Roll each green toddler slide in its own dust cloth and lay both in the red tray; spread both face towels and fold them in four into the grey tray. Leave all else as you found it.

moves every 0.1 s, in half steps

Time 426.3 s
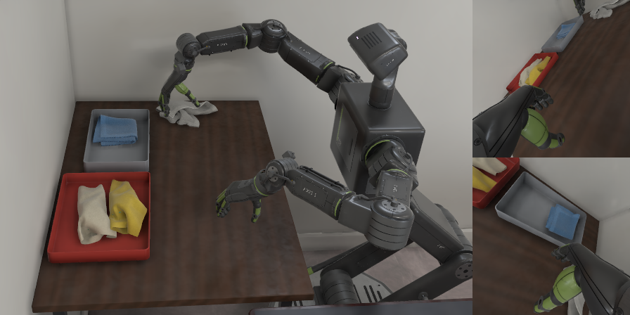C534 R469753693538592496409539512096t515491624i521603625m504603625r488603622l472600605e541697725 L517757565499600505590504457064t515493624i521414625m504414625r487413621l472411609e593705497

R521498517504524514500t500508502i500496501m500500501l500498501
R519498518504524514500t500505500i500495500m500495500r500496500l500499501
R520496519502526514500t500509502i500496501m500496500r500497500
R520496519502526514500t500502500i500497500r500496500l500498501
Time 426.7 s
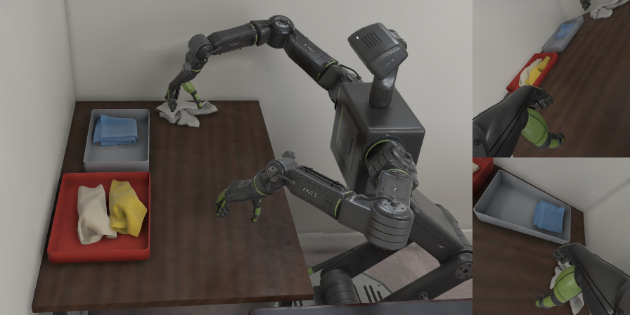C534 R472753697527596492409528531083t515500625i521597626m504598625r488598622l473597606e548696732 L517757565499600505590504457064t515493624i521414625m504414625r487413621l472411609e593705497

R522498519504524514500t500502500i500499500r500496500l500498501
R519498518504524514500t500511500i500494500m500497500r500496500l500498501
R519500518505526511500t500501499i500498499m500495500l500498501
R519500518507526510500t500500499i500498499m500495500r500497500l500497501
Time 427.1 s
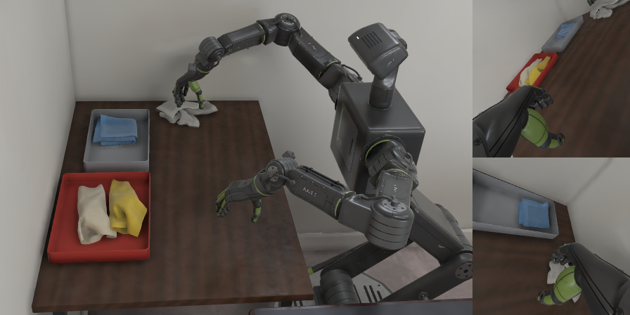C534 R476753701517598491413519546073t515506625i521592626m504595625r488594622l472595607e553696737 L517757565499600505590503457064t515493624i521414625m504414625r487413621l472411609e593705497

R517504518507526510500t500498499i500501499m500499500
R517506518507526510500t500509500i500496500m500497500r500497500l500498501e507510510
R518510520509526509500t500501500i500497500m500497500e507510510
R518512520509526509500t500506500i500495500r500497500l500497501e506508508
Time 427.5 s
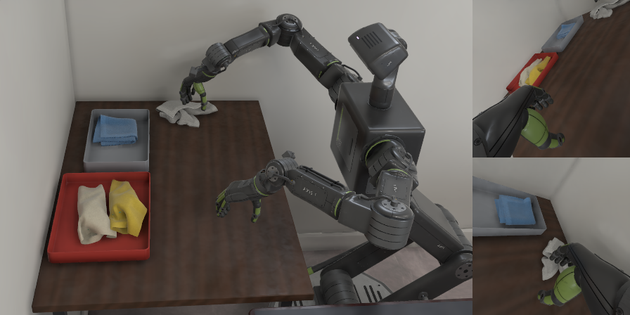C534 R479755706507600495425509565068t515507625i521590625m504591625r488591622l472592608e555697739 L517757565499600505590503457064t515493624i521414625m504414625r487413621l472411609e592705497

R517514518509526509500t500497500i500498500m500497500l500498501
R517516518508524507500t500499500m500499500r500498500l500498501
R516512515506520508500i500499500m500498500
R511508510505514506500m500498500
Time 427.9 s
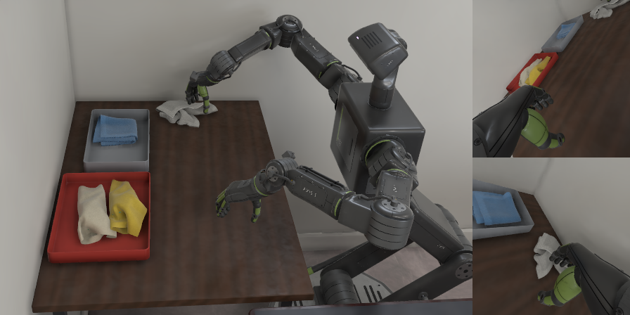C534 R482758709500600499436501577067t515507625i521588625m504589625r488589622l472590609e556698740 L517757565499600505590503457064t515493624i521414625m504414625r487413621l472411609e592705497

R507504506
R503500501500502500500
hold
hold
hold
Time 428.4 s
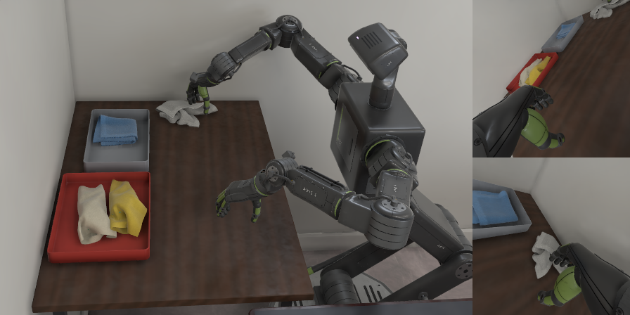C534 R482759710500600500438500578066t515506625i521587625m504587625r488589622l472590609e556699740 L517757565499600505590503457064t515493624i521414625m504414625r487413621l472411609e592705497

R495504509502498499500i500499500r500498500l500499500
R489512518502494499500t500506500i500496500m500498500r500496500l500496500
R484522527502492499500t500503500m500496500l500497500
R480528533502490499500t500507500i500495500m500497500r500495500l500496500e504530514
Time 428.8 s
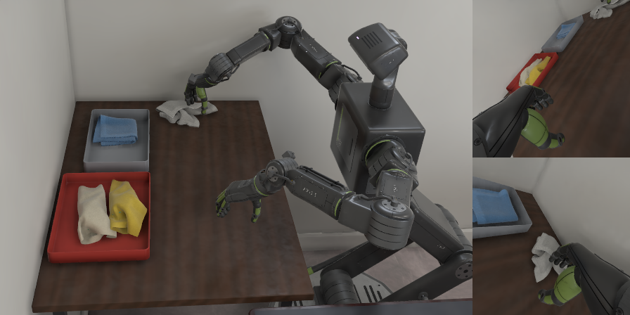C534 R480762713501600501435500576060t515510625i521584625m504585625r488585622l473586609e556700741 L517757565499600505590504457064t515493624i521414625m504414625r487413621l472411609e592705497

R482532533502490499500t501518498i500490499m500494499
R486532526503490501500t500503500i500496500m500495500r500495500l500496500
R490532516503490501500t500499500m500499500
R496534506503490501500m500498501
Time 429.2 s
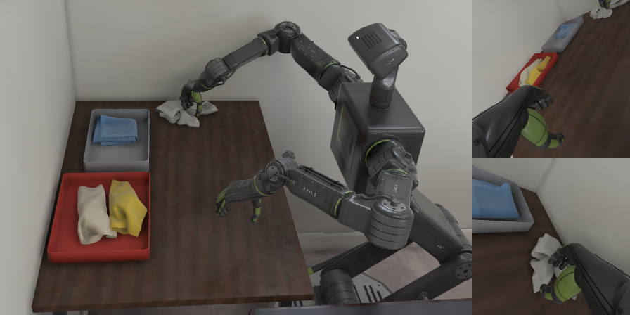C534 R476770719501600503429499571047t515517624i521578625m504580625r488580622l473581609e556706743 L517757565499600505590503457064t515493624i521414625m504414625r487413621l472411609e592705497

R499536503e498528505
R501536502t500499500m500498500
R503532501500500500500
R502522499
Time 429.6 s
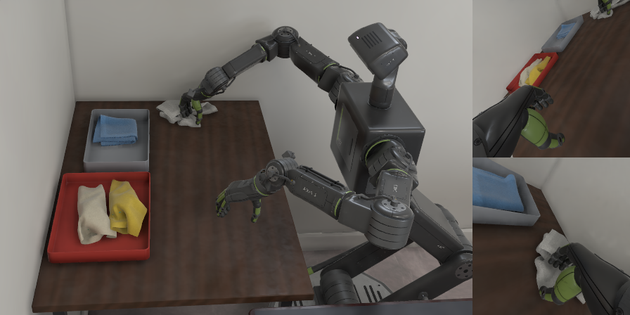C534 R476778719501600504427498569049t515515624i521579625m504579625r488579622l473581609e555710743 L517757565499600505590503457064t515493624i521414625m504414625r487413621l472411609e592705497

R502514499
R504510500
hold
Ri501499501
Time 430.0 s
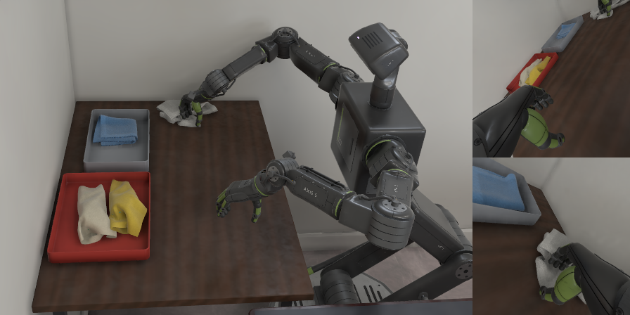C534 R476779719500600504427497569049t515515624i521579625m504579625r488579622l473581609e555711743 L517757565498600505590504457064t515493624i521414625m504414625r487413621l472411609e592705497

R503508501
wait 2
Rt500501500i501499500m500499500r499499500l500499500
Ri500499500m499500500r499496500l500496500
R501508502499500498500t500507499i500496499m500499500r500494500l500494500
R501506502502500499500t500504500i500495500m500496500r500496500l500497500
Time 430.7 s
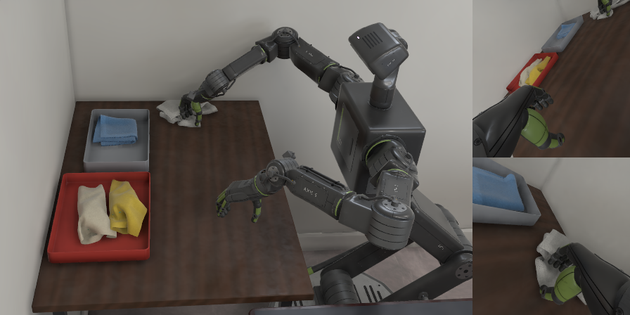C534 R475779720499600505428496569044t515519624i521577625m504577625r487575622l472576609e555711743 L517757565498600505590504457064t515493624i521414625m504414625r487413621l472411609e592705497

R501506502t500509499i500494500m500497500r500497500l500497500
Rt500502500i500496500m500496500r500498500
R503504501500500500500t500505500m500498500r500496500l500496500
R501504502t501513497i500492498m500496499
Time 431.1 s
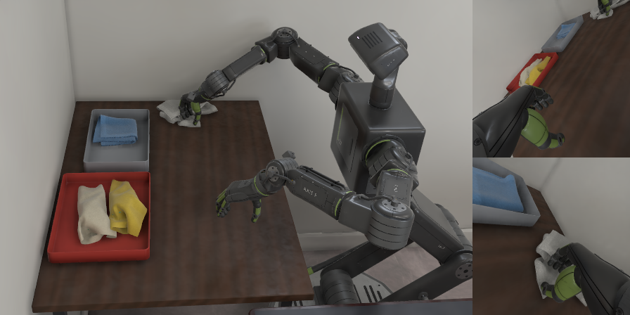C534 R475779720498600506428494569034t515524624i521573625m504574625r487571622l472573609e555711743 L517757565499600505590504457064t515493624i521414625m504414625r487413621l472411609e592705497

R501504502500500500500t500499500i500499500m500500501r500497500l500497500
Rt500507499i500495500m500497500r500497500l500497500
R503502501500500500500t499496502i500499501m500497501r500498500l500498500
R501502502t500500501i500497500m500496500r500497500l500497500
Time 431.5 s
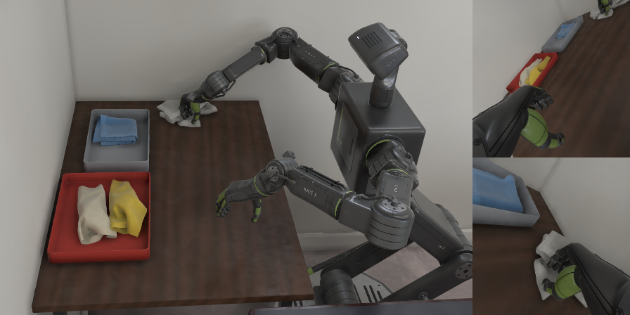C534 R475779720497600507428493569027t515529624i521569625m504571625r487568622l472570609e555711743 L517757565499600505590504457064t515493624i521414625m504414625r487413621l472411609e592705497

R501504502502500499500i500496500m500495500
R501504502t500502500m500495500r500497500l500497500
R501504502500500500500i500497500m500495500
Rt500504500i500496500m500495500r500496500l500496500
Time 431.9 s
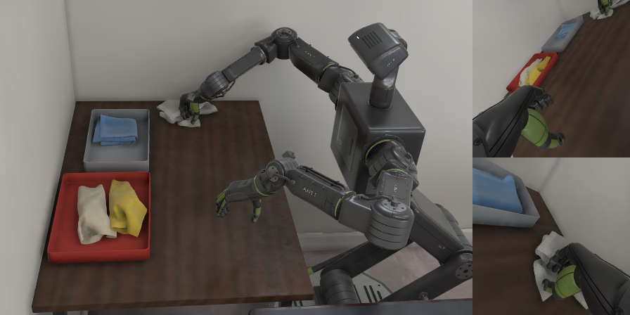C534 R474779721497600508428492568022t515529624i521566625m504566625r487565622l472567609e554711743 L517757565499600505590504457064t515493624i521414625m504414625r487413621l472411609e592705497

R503502501500500500500m500495500
R501502502t500503500i500496500m500495500r500496500l500496500
R501502502500500500500t500503500i500495500m500496500
Rt500504500m500496500r500496500l500496500
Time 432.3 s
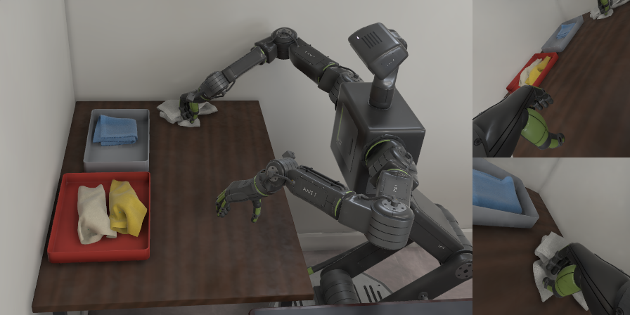C534 R474779721496600508428491568013t515533624i521562626m504560625r487560622l472562609e554711743 L517757565499600505590504457064t515493624i521414625m504414625r487413621l472411609e592705497

R503504501501500502500i500495500m500497500
R501504502t500509497i500494498m500497499r500495500l501495500
R501502502502500499500t502522491i500487495m501493497r500495500l501495500
Rt504531485i499482493m501491496
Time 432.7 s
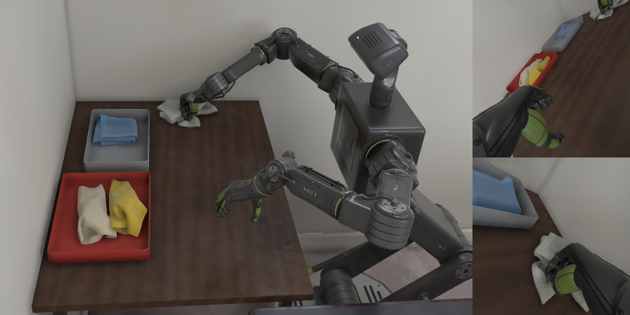C534 R473779722495599509428490568000t516544621i521556624m504556624r487555622l473557610e554711743 L517757565499600505590504457064t515493624i521414625m504414625r487413621l472411609e592705497

hold
Rt504519490
R501500502t504518490i500484493m500495498r500499500l500499500
Rt504518490i500483493r500498500l500498500
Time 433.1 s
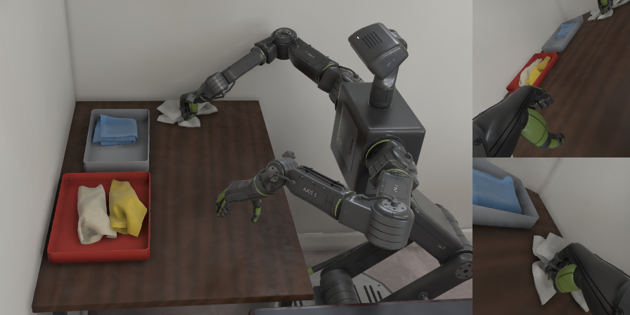C534 R473779722495599510428490568000t515550619i521556624m504552623r487553622l473555609e554711743 L517757565499600505590504457064t515493624i521414625m504414625r487413621l472411609e592705497

Rt500492505i501498501m499500502r500495500l500495500
Ri500498501m500499502r500495500l500495500
Rt500495504i500496501m500498502r500496500l500496500
Rt500500502i500494500m500496501
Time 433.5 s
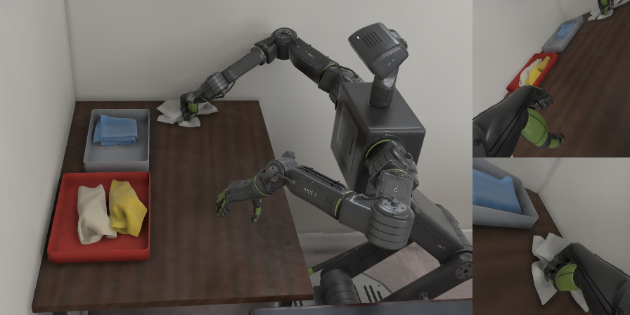C534 R473779722495599510428490568000t515543624i521554626m504551626r487548622l472549610e554711743 L517757565499600505590504457064t515493624i521414625m504414625r487413621l472411609e592705497

Rt500503501i500493499m500495500
Rt500505499m500498499
Rt501512495i499491496m500496497
R502496499t501509496i499493497m500498498r500501500l500502500
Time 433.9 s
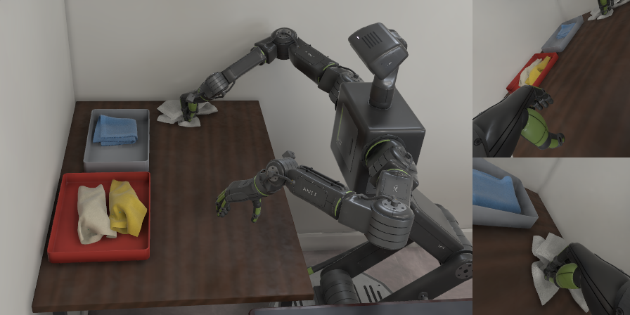C534 R473779722495599510428490568000t515544625i522552626m504549625r487547622l472549610e554711743 L517757565499600505590504457064t515493624i521414625m504414625r487413621l472411609e592705497

R504492498498500501500t501503498i499497498m500501499r500504500l500504500
R504486498t500491500i500509501m500510500r500512500l500510500
R504480498498500501500t500496500i500502500m500505500r500506500l500505500
R505482496497500499500t500487500i500513500m500512500r501508499l499510500
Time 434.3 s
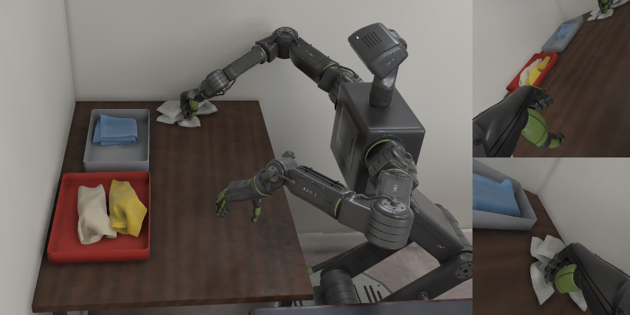C534 R474776722495600508428491568002t515539624i521557626m503555625r487556622l472557610e555711744 L517757565499600505590503457064t515493624i521414625m504414625r487413621l472411609e592705497

R507490497497500499500t500496500i500501499m500503500r500503500l500504500
R509494496498500501500t500489500i500509499m501511500r500509500l499511500
R513496494t500496500i500501499m500503500r500505500l501505500
R516496491t500489500i500510500m500510500r500510500l501509500
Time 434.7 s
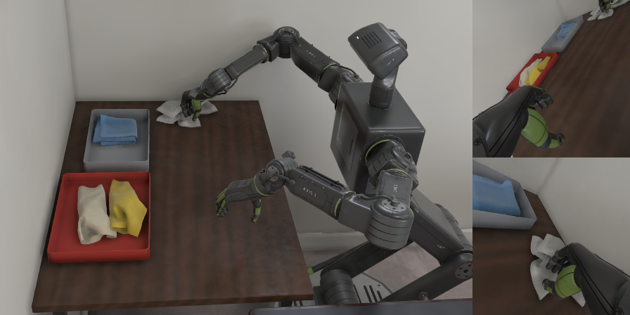C534 R476776721495600507428492569020t515529624i521564625m504564625r488564621l472567610e556711744 L517757565499600505590503457064t515493624i521414625m504414625r487413621l472411609e592705497

R517496490498500501500t500497500i500503500m500503500r500504500l501503500
R518498492t500490500i500510500m500510500r500511500l500510500
R518498492t500497500i500502500m500502500r500504500l500504500
R516498492t500490500i500509500m500509500r500510500l500510499
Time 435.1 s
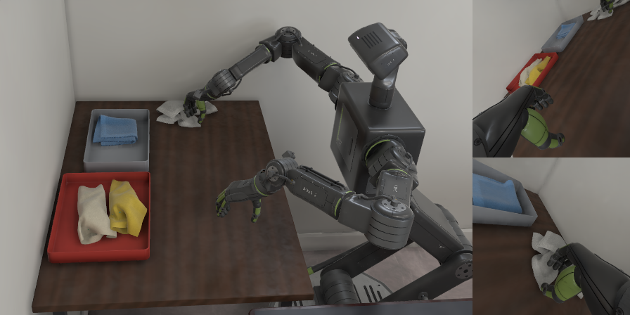C534 R479776718495600506428492569036t514521624i521572625m504572625r488573622l472575610e558711746 L517757565499600505590503457064t515493624i521414625m504414625r487413621l472411609e592705497

R513498494498500501500t501497500i500503500m500503500r500503500l500503499
R509502496t501493500i500507500m500507500r500507500l500507500
R505508497l500504500
R502516499t500496500
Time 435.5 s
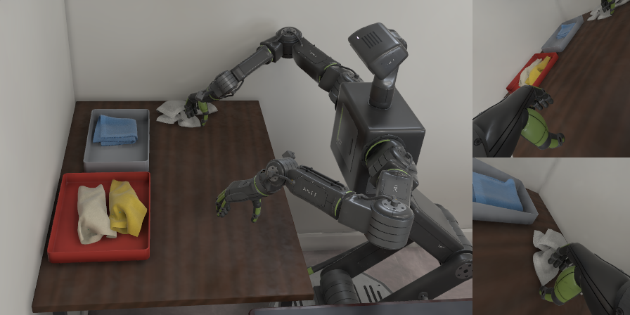C534 R481777718494600506428492569050t515514624i522579625m504580625r488580622l472582609e559711746 L517757565499600505590503457064t515493624i521414625m504414625r487413621l472411609e592705497

R502518499
R502514499
R502508499
hold
Ri499501500
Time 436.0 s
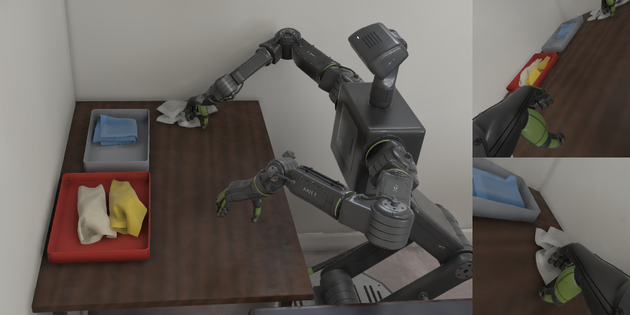C534 R480780718494600506428492569052t515513624i521580625m504580625r488581622l472583609e558712746 L517757565499600505590504457064t515493624i521414625m504414625r487413621l472411609e592705497

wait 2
Rt500501500r500498500l500498500
R501502502r500496500l500496500
R501502502501500502500t500507500i500496500m500498500r500494500l500495500
Rt501516498i500492499m500496499r500496500
R499504503503500501500t502526495i500487498m500493498l500498500
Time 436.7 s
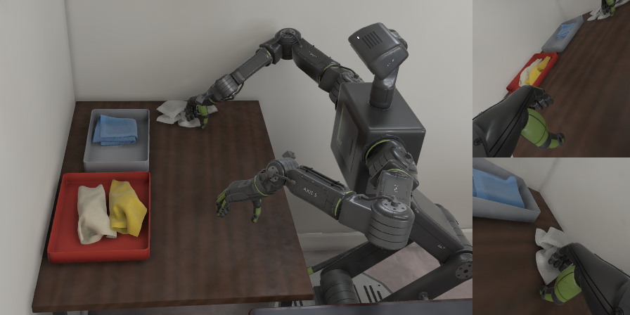C534 R480780718494600506428492569043t515519624i521577625m504578625r488575622l472578609e558712746 L517757565499600505590504457064t515493624i521414625m504414625r487413621l472411609e592705497

R499502503503500503500t502527493i500486497m500491498r500496500l500496500
R499498503t502520494i500487498m500491499r500494500l500494500
R501498502501500502500t501507498i500493499m500493500r500493500l500493500
R501498502503500501500t499497503i500498501m500495501r500493500l500493500
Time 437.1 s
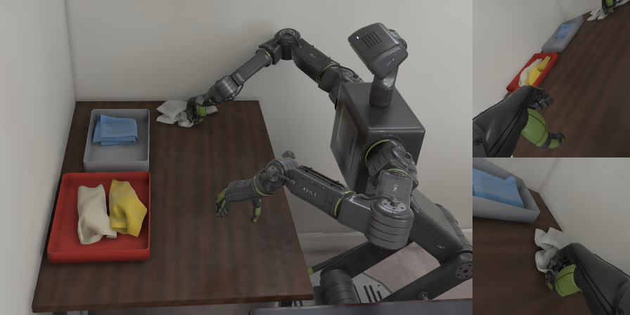C534 R480780718493599507428490568005t517545618i521562623m504569623r488571622l472573609e558713746 L517757565499600505590503457064t515493624i521414625m504414625r487413621l472411609e592705497

R501498502503500503500t499494503i500500501r500495500l500495500
Rt499492503i500502501m500500501r500498500l500498500
R501498502501500502500t499489503i500504501r500501500l500501500
R501498502501500502500t499487504i500505502m500502501r500503500l500503500
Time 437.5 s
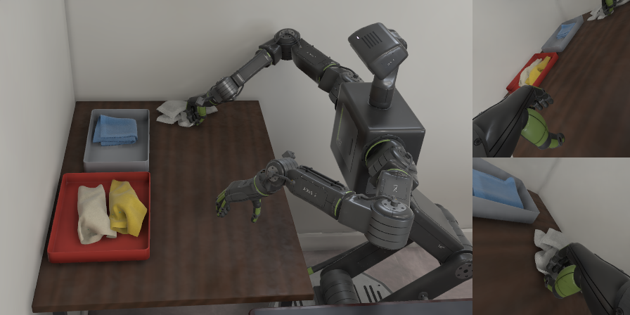C534 R479780719491599509428488568011t516538621i521562624m504566624r488565622l472567609e558713746 L517757565499600505590503457064t515493624i521414625m504414625r487413621l472411609e592705497

R501498502502500504500t499493503i500504502r500498500l501498500
Rt500500501i501500500m500499500r500496500l501496500
R500502500503500501500t501508498i500495499m500496499r500495500l500495500
R501502502503500501500t501515495i500491497m500494498r500497500l500497500
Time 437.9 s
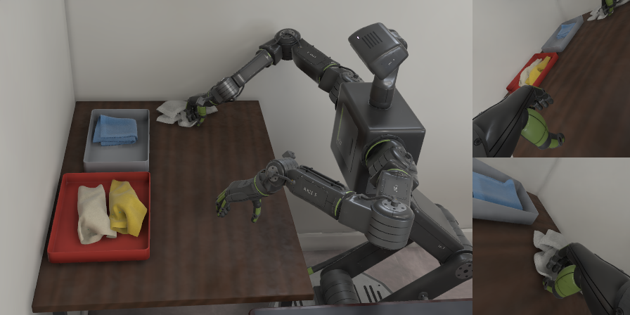C534 R479780719489599510428485568017t516534623i521565625m504566625r488563622l473565609e558713746 L517757565499600505590504457064t515493624i521414625m504414625r487413621l472411609e592705497

Rt502519493i499490497m501494498r500498500
R501498502502500504500t502521491i500488496m501494498l500499500
R500498500t502518492i500489497m500495499r500498500l500498500
R500498500503500503500t502518491i499487496m500495499
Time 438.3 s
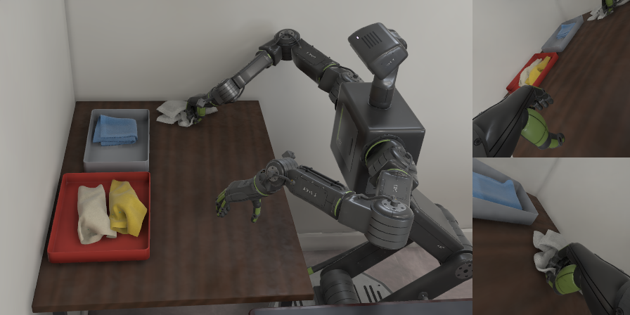C534 R479781719488599511428483568000t516547620i521560624m504559623r488561622l472563609e558713746 L517757565499600505590503457064t515493624i521414625m504414625r487413621l472411609e592705497

Rt503518491i499486495m500495499r500497500l500497500
R500498500501500502500t503519489i499485494m500494498r500497500l500497500
R501496502501500502500i499484494r500497500l500497500
R501496502503500503500t503520489m500494498
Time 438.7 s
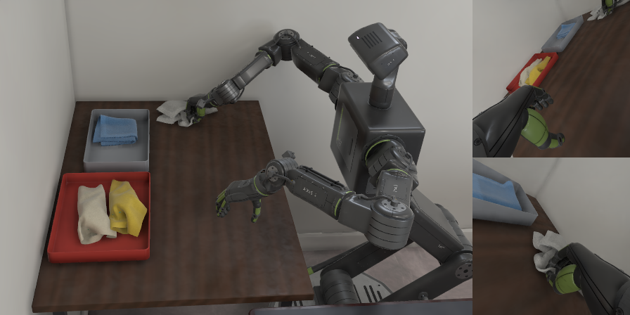C534 R479781720486598513429481567000t516547620i521560624m504557623r488557622l472559609e558713746 L517757565499600505590503457064t515493624i521414625m504414625r487413621l472411609e592705497

hold
R502498499501500502500i500483494r500499500l500499500
Rt504521489m501494498r500499500
Rl500499500
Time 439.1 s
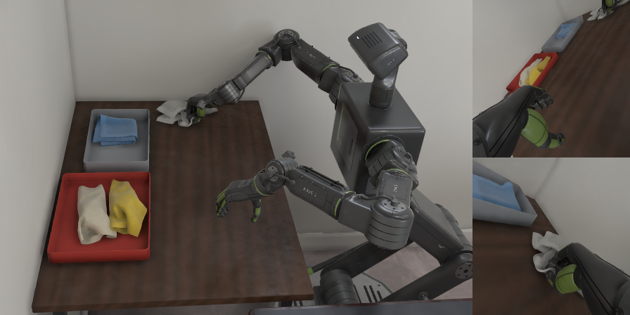C534 R478780720485598514429480567000t516547620i521559625m504557623r488556622l472558609e557713746 L517757565499600505590503457064t515493624i521414625m504414625r487413621l472411609e592705497

R500498500i498483493r500498500l500499500
Rt503522488i498482493m500493497l500498500
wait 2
R503484497
R506468493499500498500
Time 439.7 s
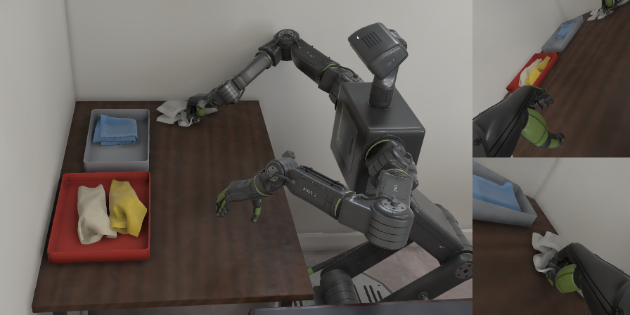C534 R478779720485598514429480567000t515548620i521559625m504556624r488554622l472555609e558713746 L517757565499600505590503457064t515493624i521414625m504414625r487413621l472411609e592705497

R508452488498500496500e504476498
R508442483497500497500
R507436481497500497500
R507436481496500495500
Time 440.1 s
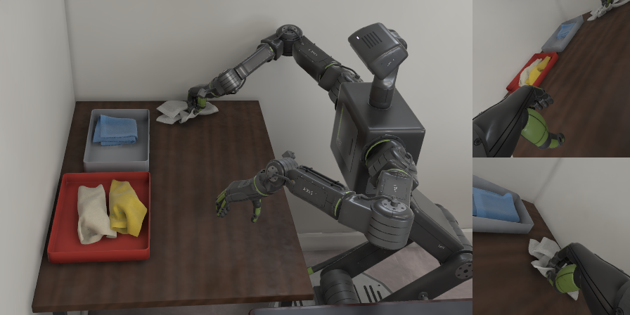C534 R480768716487598512428483568000t515548620i521559625m504556624r488554622l472555609e559709746 L517757565499600505590503457064t515493624i521414625m504414625r487413621l472411609e592705497

R508436479
R509436476498500496500
R509436476498498496500
R509436476497498497500
